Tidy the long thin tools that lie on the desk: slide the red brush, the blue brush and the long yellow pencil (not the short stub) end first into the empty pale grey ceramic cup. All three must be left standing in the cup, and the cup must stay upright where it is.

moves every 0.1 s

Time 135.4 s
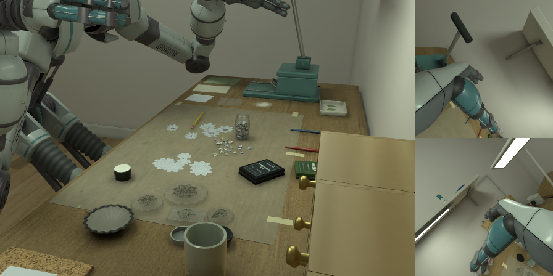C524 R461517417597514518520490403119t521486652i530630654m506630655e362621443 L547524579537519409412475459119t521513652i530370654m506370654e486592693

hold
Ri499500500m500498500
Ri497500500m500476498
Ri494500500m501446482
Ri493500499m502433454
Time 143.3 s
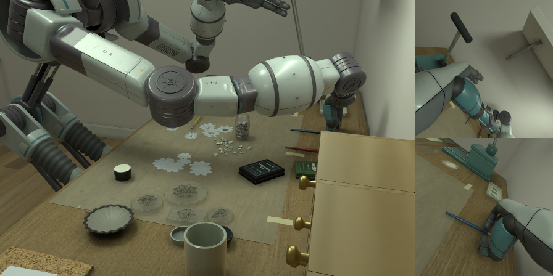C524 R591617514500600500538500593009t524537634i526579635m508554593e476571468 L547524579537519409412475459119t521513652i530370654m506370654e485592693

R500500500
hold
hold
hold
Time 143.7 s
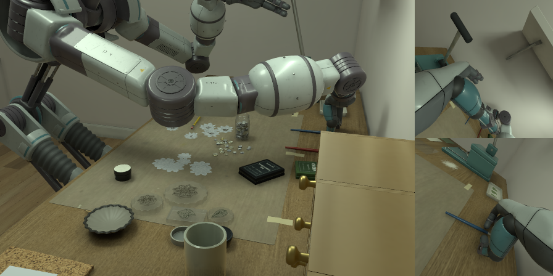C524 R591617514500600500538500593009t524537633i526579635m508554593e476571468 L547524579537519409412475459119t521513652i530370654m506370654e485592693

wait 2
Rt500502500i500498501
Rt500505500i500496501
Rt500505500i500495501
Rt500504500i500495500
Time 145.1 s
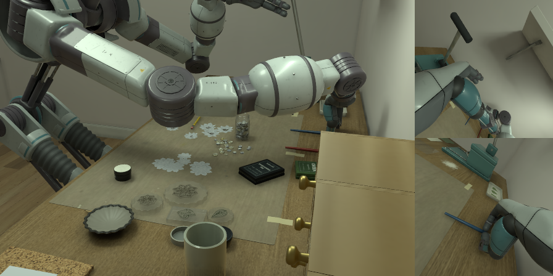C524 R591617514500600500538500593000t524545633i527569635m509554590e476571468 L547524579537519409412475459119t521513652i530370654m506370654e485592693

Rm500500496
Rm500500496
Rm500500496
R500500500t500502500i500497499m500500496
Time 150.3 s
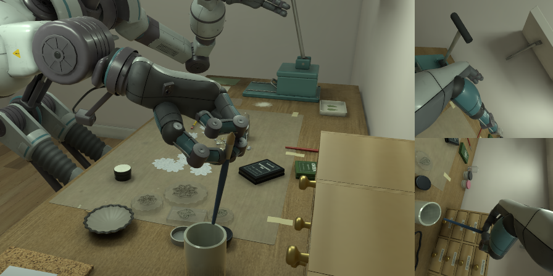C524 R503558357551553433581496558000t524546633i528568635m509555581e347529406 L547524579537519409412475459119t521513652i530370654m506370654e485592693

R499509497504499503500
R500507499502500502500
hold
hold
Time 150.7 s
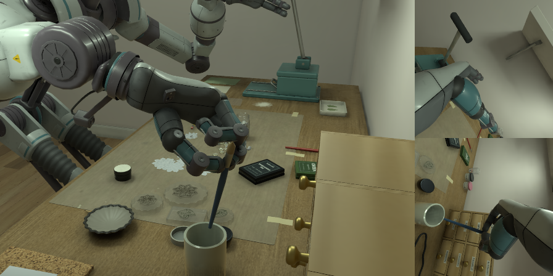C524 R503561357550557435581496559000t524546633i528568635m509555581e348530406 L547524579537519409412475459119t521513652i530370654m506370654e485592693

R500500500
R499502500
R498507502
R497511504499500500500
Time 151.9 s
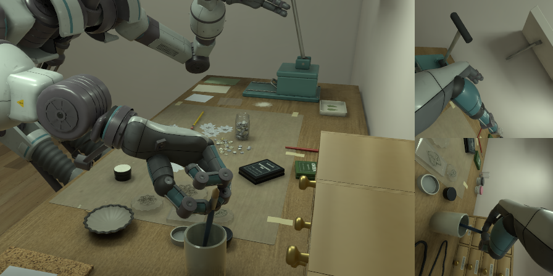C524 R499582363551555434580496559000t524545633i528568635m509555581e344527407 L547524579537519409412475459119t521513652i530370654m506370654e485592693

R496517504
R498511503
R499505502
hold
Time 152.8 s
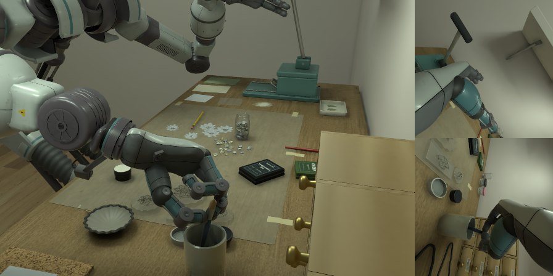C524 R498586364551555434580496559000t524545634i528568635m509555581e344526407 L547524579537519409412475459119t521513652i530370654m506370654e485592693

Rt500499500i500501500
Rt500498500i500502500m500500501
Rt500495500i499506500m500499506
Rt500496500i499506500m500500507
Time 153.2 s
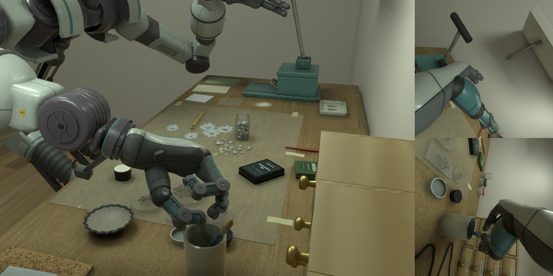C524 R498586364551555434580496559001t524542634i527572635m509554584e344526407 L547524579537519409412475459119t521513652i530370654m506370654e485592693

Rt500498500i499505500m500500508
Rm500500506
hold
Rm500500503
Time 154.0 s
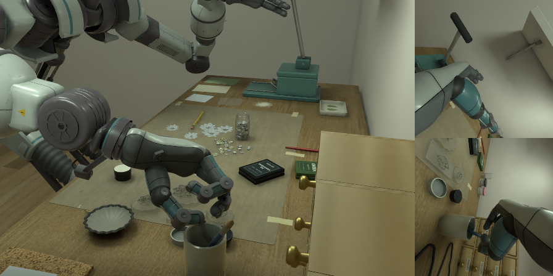C524 R498586364551555434580496559004t524541634i527575635m509554593e344526407 L547524579537519409412475459119t521513652i530370654m506370654e485592693

R496484517504497500500t500497500i499503500
R497482523507495501500e491494503
R501486526509492501500e496503501
R507490528511490501500
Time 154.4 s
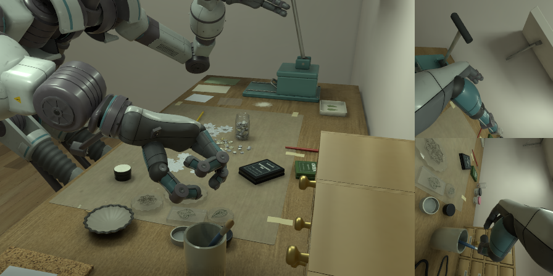C524 R497580373555561443576491564008t524538634i526578636m509554593e341524408 L547524579537519409412475459119t521513652i530370654m506370654e486592693

R511493530512489501500
R513496534514487502500
R516497536514486502500
R519498537513486502500
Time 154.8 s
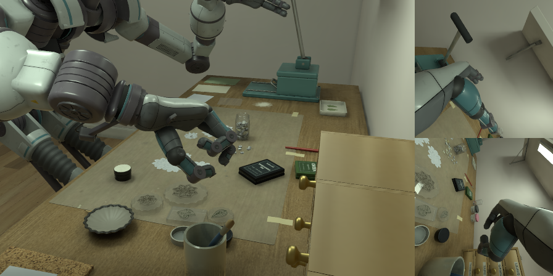C524 R503578389562572468563479575008t524538634i526578636m509554593e345529407 L547524579537519409412475459119t521513652i530370654m506370654e486592693

R522501538513486503500
R525503540513485503500
R527504541512485503500
R529504542511486503500
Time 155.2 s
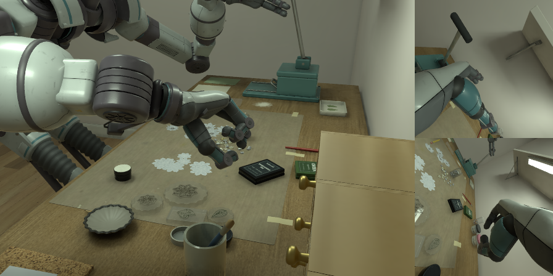C524 R512579405563577491550469581008t524538634i526578636m509554593e358539404 L547524579537519409412475459119t521513652i530370654m506370654e486592693

R530505543509487503500e543524497
R531506543507488503500e544522499
R532506542506488503500
R532508542505489503500
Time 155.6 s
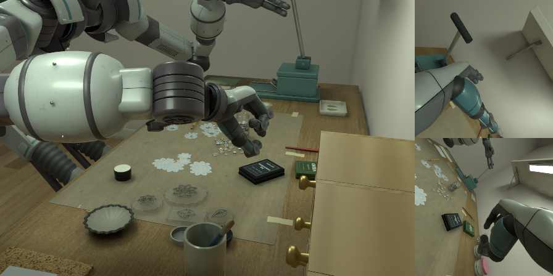C524 R526582426558580513534461585008t524538634i526578636m509554593e376549404 L547524579537519409412475459119t521513652i530370654m506370654e486592693

R532508542503490503500
R533508543502492503500e546516507
R534507542501493504500e546511508
R534508542499494504500e546509510
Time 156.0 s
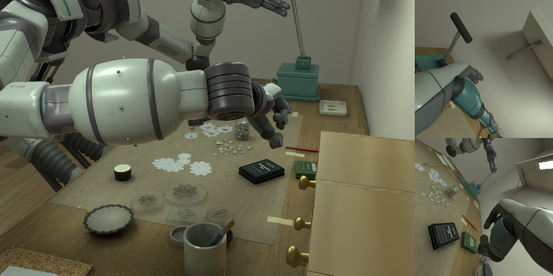C524 R540585443552583522526460588008t524538634i526578636m509554593e396557407 L547524579537519409412475459119t521513652i530370654m506370654e486592693

R534509542497495504500e544507511
R535509542496496503500e545505513
R535509542495498504500e545502514
R535509542494499504500e544499515
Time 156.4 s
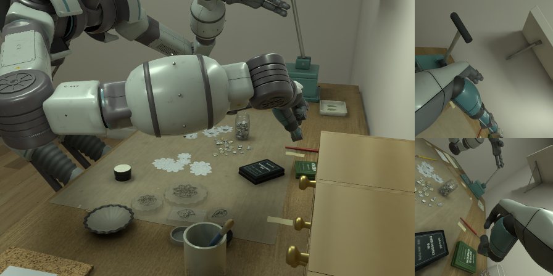C524 R552589459547586521523466591008t524538634i526578636m509554593e415559412 L547524579537519409412475459119t521513652i530370654m506370654e486592693

R535510541492501504500e543495516
R535512541491502504500e544493518
R535514541489504505500e544490520
R534518538488505505500e541489521
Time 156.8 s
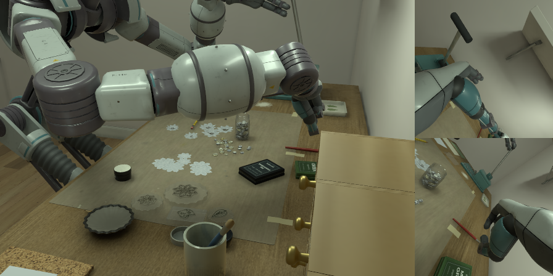C524 R569596477540592506529481594008t524538634i526578636m509554593e434557420 L547524579537519409412475459119t521513652i530370654m506370654e486592693

R529519532489505504500
R521520524491504503500
R512519514494503502500
R506515507
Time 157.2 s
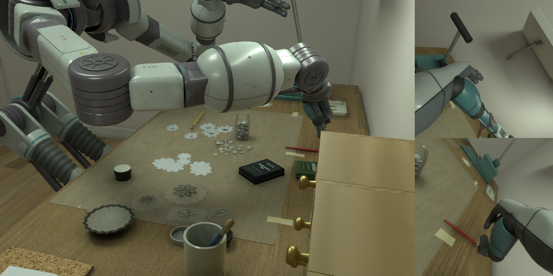C524 R576603485535593494533493594008t524538634i526578636m509554593e446554427 L548524579537519409412475459119t521513652i530370654m506370654e485592693

R502508501
hold
hold
R500500500
R501501499500500503500
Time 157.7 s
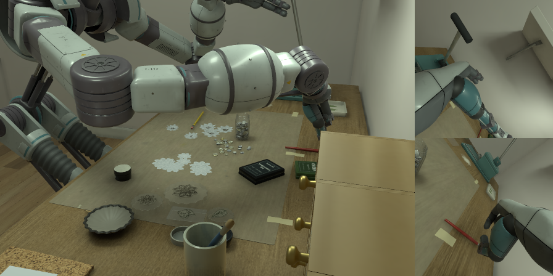C524 R577605486536593494534493594008t524538634i526578636m509554593e447555428 L547524579537519409412475459119t521513652i530370654m506370654e485592693

R504503496501501509500
R507505494503501514500
R509510491503502516500e526494520
R509516490503502517500e528495524
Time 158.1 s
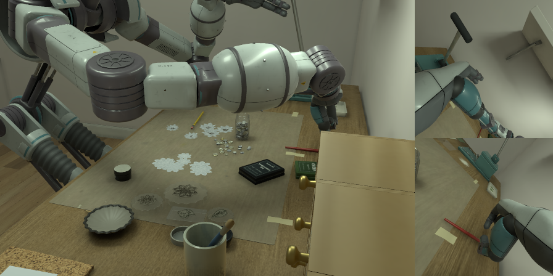C524 R578606484522597496536495593008t524538634i526578636m509554593e454554434 L547524579537519409412475459119t521513652i530370654m506370654e486592693

R508520490503502517500
R506521494502501514500
R503518497501500508500
R501511499
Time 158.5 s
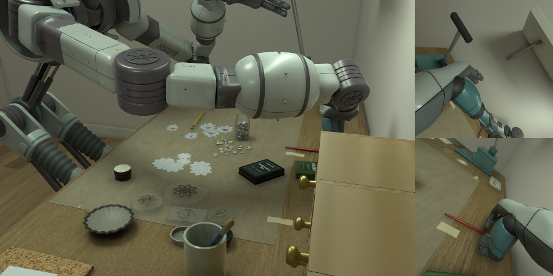C524 R580615480500600500538500593008t524538634i526578636m509554593e464555444 L548525579537519409412475459119t521513652i530370654m506370654e485592693

R499506500
R499504500
hold
hold
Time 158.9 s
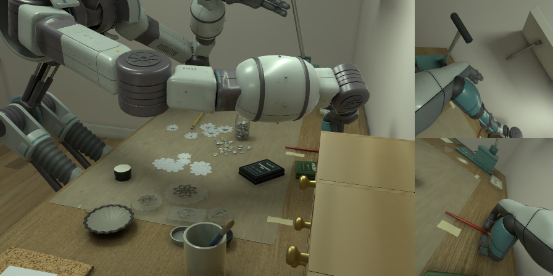C524 R580617481500600500538500593008t524538634i526578635m509554593e464556444 L547524579537519409412475459119t521513652i530370654m506370654e485592693

Rt500505499i500497500
R500501500t500507499i500495500
hold
Rt500503500i500495500
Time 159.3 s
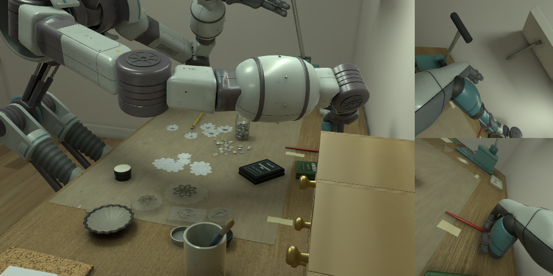C524 R580617481500600500538500593000t524544633i527574635m509554593e464556444 L547524579537519409412475459119t521513652i530370654m506370654e485592693

Rt500502500i500496500
Ri500496500
Rt500503500i500496500
Rt500503500i500496500
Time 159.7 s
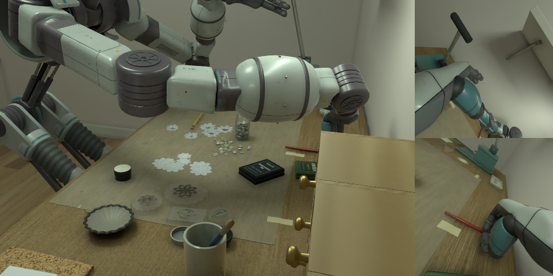C524 R580617481500600500538500593000t524546633i527570635m509554593e464556444 L547524579537519409412475459119t521513652i530370654m506370654e485592693

Rt500499500i500501500
R500502499t500501499i500499499m500500498
Rt501502498i501498498m500499496
hold
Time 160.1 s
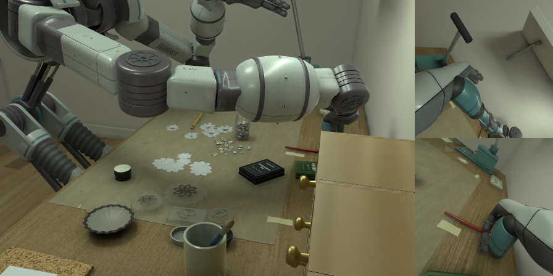C524 R580617480500600500538500593000t524546633i527570634m509554591e464556444 L547524579537519409412475459119t521513652i530370654m506370654e485592693

Rm500500496
Ri500498500m500500496
Rm500500496
R500499500m500500496
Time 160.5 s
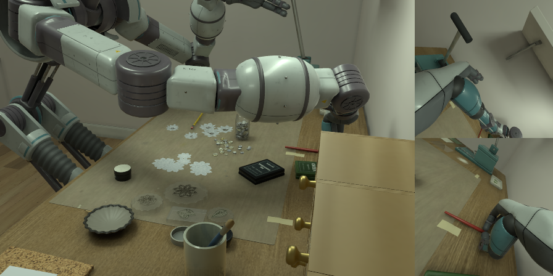C524 R580617480500600500538500593000t524546632i528569635m509554586e464556444 L547524579537519409412475459119t521513652i530370654m506370654e485592693

R500496500m500500496
R500490500i500498499
R500479499t500502500m500501497
R498468495499500497500i500497499
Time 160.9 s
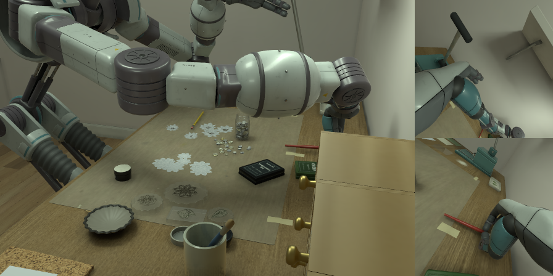C524 R580612480501600500538500593000t524546632i527569635m509554581e464554443 L548524579537519409412475459119t521513652i530370654m506370654e485592693

R494457488498500493500e483481478
R488454480497500489500t500503499e472481468
R484457473496501485500e460485462
R480465469495502482500e453493460
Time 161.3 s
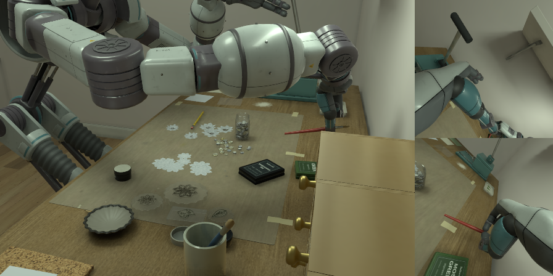C524 R576594471518598494539498592000t524546633i527569635m509555581e453547431 L547524579537519409412475459119t521513652i530370654m506370654e485592693

R477471465495503481500e446494460
R475476464495503482500
R473478462495504482500
R471481461494505482500
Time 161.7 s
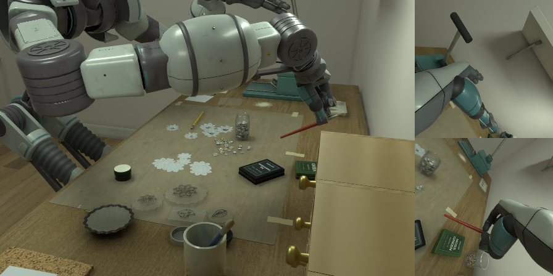C524 R566583456543589484543495590000t524546633i527569635m509555581e430546416 L547524579537519409412475459119t521513652i530370654m506370654e485592693

R469482458494507482500e436496473
R468484457494507483500e436493477
R467485457495507484500
R466487457495507485500
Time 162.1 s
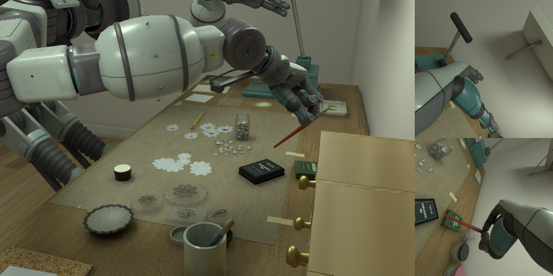C524 R553576438561574472550491586000t524546633i527569635m509555581e404544406 L547524579537519409412475459119t521513652i530370654m506370654e485592693

R466487457495508486500
R466488457494508487500
R466489457494509488500
R466490457495509489500
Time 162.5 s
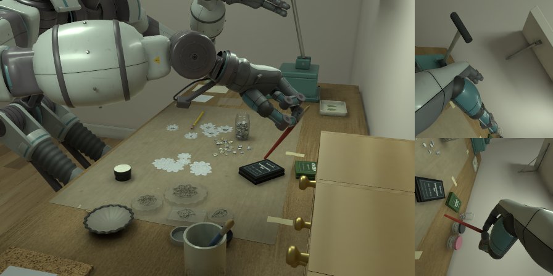C524 R541571421568561460558489581000t524546633i527569635m509555581e380542403 L547524579537519409412475459119t521513652i530370654m506370654e485592693

R466490458495508490500
R466490457495508492500
R466490457494508493500
R467491457494508494500
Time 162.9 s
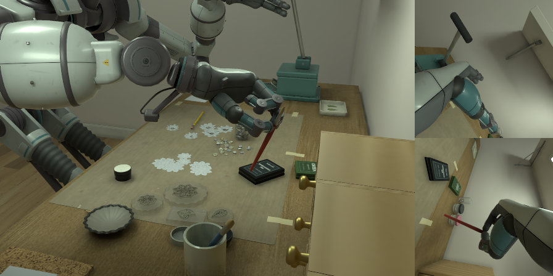C524 R525565401570548446566487574000t524546633i527569635m509555581e361537404 L547524579537519409412475459119t521513652i530370654m506370654e485592693

R467491457495508494500
R467491456495509495500
R466493456495508497500
R467493456495508498500
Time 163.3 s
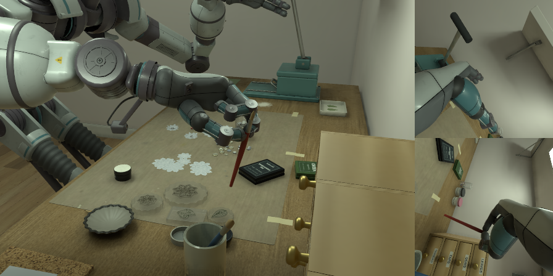C524 R511562382565539435573488567000t524546633i527569635m509555581e347531406 L547524579537519409412475459119t521513652i530370654m506370654e485592693

R468494454495508499500e476491507
R472495455495507500500e480493506
R477498459496506502500i501496498e487496504
R485499465497505502500e495496502
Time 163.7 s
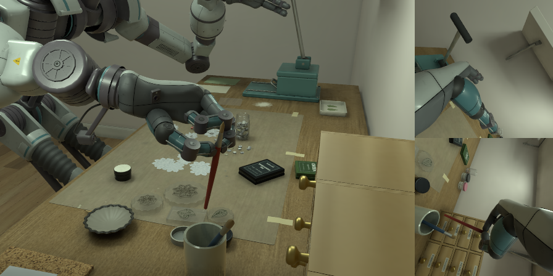C524 R500560366560535428579491561000t524546633i527569635m509555581e338527409 L547524579537519409412475459119t521513652i530370654m506370654e485592693

R493504473499503502500
R499505481500501502500
R501503491
hold
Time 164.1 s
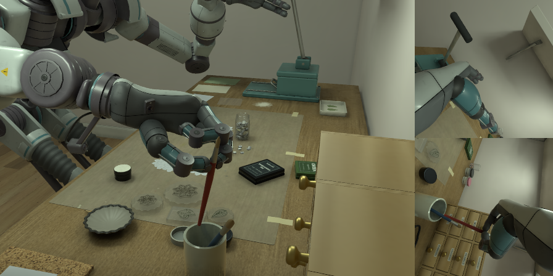C524 R499561358557536426580494559000t524546633i528569635m509555581e339527409 L548524579537519409412475459119t521513652i530370654m506370654e485592693

R499499500500501500500
hold
hold
R501500500
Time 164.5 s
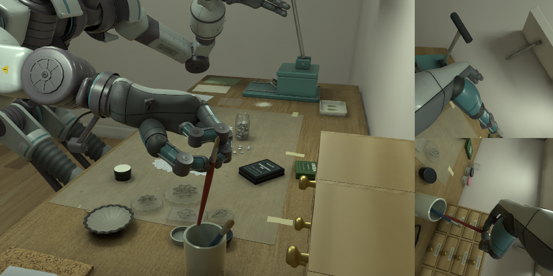C524 R498561358556536426581494558000t524546633i528569635m509555581e339527409 L547524579537519409412475459119t521513652i530370654m506370654e485592693

R501501501
R503504503499502499500
R505507505498503499500
R507509506498504499500
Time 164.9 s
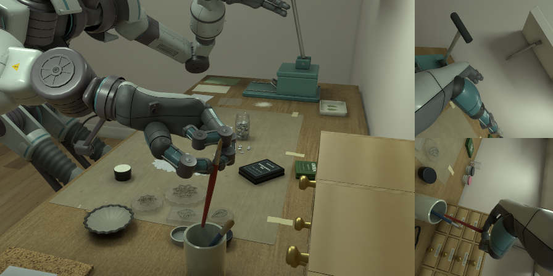C524 R499563359555535424582494557000t524546633i528569635m509555581e340528409 L547524579537519409412475459119t521513652i530370654m506370654e485592693

R508510506498505498500
R507513507498505498500
R502519507
R497526506
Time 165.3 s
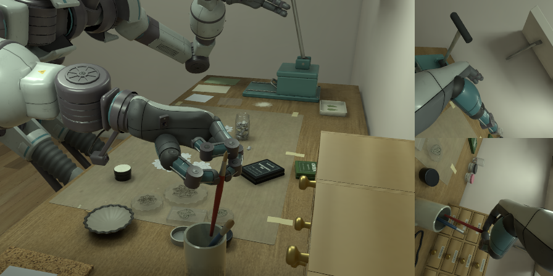C524 R501570362551532420585493552000t524546633i528569635m509555581e342531408 L547524579537519409412475459119t521513652i530370654m506370654e485592693

R495530506
R496530506
R497527506
R498523505
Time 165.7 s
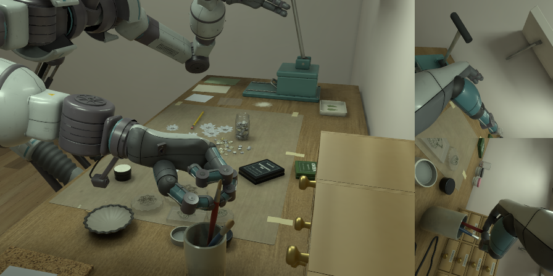C524 R500581364551532420585493552000t524546633i528569635m509555581e342532408 L547524579537519409412475459119t521513652i530370654m506370654e485592693

R498516504
R498510502
R499505501
R500502500
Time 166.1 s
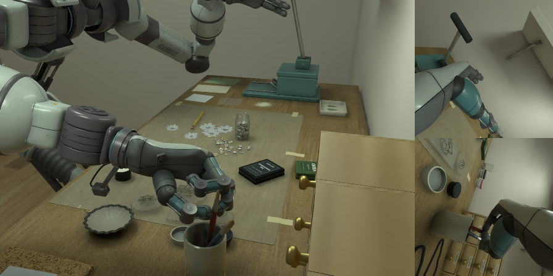C524 R499585365551532420585493552000t524546633i528569635m509555581e343533408 L547524579537519409412475459119t521513652i530370654m506370654e485592693

hold
hold
Rt500502500i500497499
Rt500501500i500499500
Rt500499500i500501500
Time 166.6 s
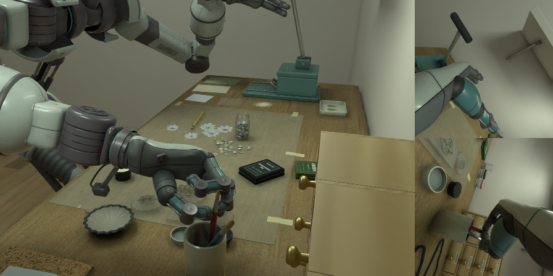C524 R499585365551532420585493552000t524546633i527569636m509555581e343533408 L547524579537519409412475459119t521513652i530370654m506370654e485592693

hold
Rt500498500i500502500
Rt500497500i500504500m500500502
Rt500496500i499505500m500499507
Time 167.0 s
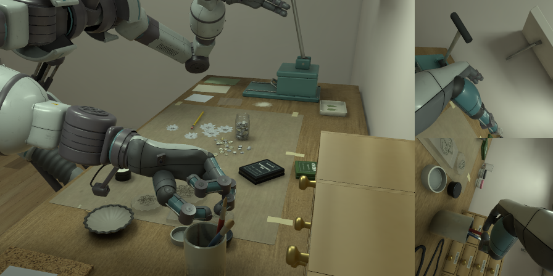C524 R499585365551532420585493552000t524544633i527572636m509555582e343533408 L547524579537519409412475459119t521513652i530370654m506370654e485592693

Ri499504500m500499509
Rm500500508
Rm500500505
hold
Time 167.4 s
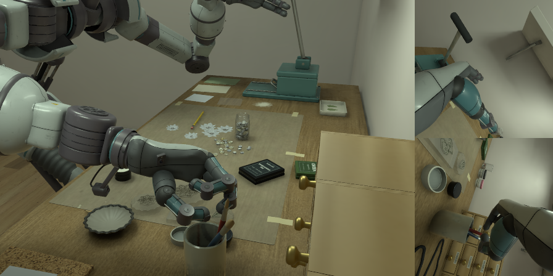C524 R499585365551532420585493552003t524541633i526575636m509554591e343533408 L547524579537519409412475459119t521513652i530370654m506370654e485592693

Rm500500502
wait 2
R494494510499500500500t500498500i500502500
R488488521498498500500t500497500i500504499e482499505
R482485534497492499500t500497500e472501510 Le502501499
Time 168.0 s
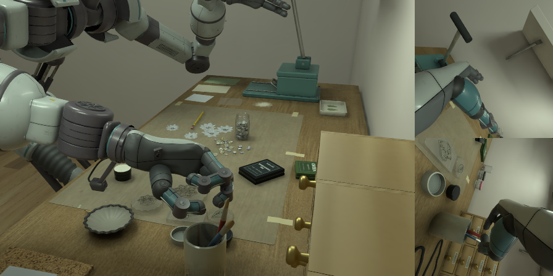C524 R498584367551531420585494552004t524540633i526576636m509554593e339532409 L548524579537519409412475459119t521513652i530370654m506370654e485592693

R480486542496486497500i500502500
R480487548496483497500
R481491550496482499500
R484492552496482500500
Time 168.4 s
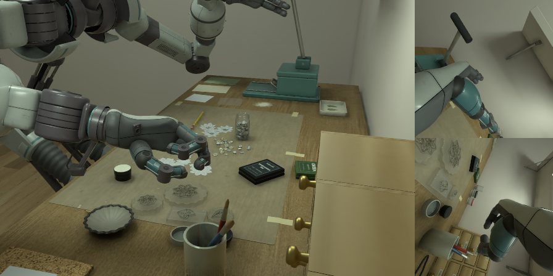C524 R490577389569525432571495570008t524538633i526579635m509554593e325535414 L547524579537519409412475459119t521513652i530370654m506370654e486593693

R487494553496483501500
R489496553496483502500
R492497553496482503500
R495498554496481504500
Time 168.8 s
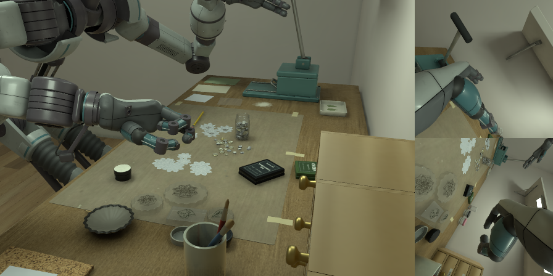C524 R486575411583523449553501585008t524538633i526579635m509554593e318538418 L547524579537519409412475459119t521513652i530370654m506370654e486593693

R498499554497481505500
R501501554497481507500
R504502554497481507500
R507503553497481508500
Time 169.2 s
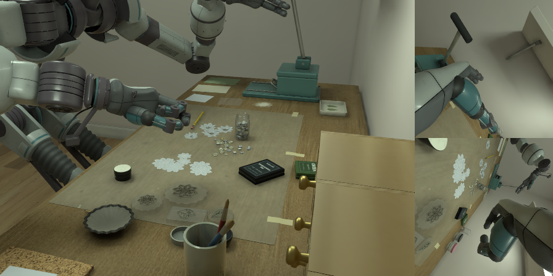C524 R486575435591528470528509595008t524538633i526579635m509554593e321534417 L547524579537519409412475459119t521513652i530370654m506370654e486593693

R509504551497481508500
R512506549497482509500
R515506547497482509500
R517507546496482509500
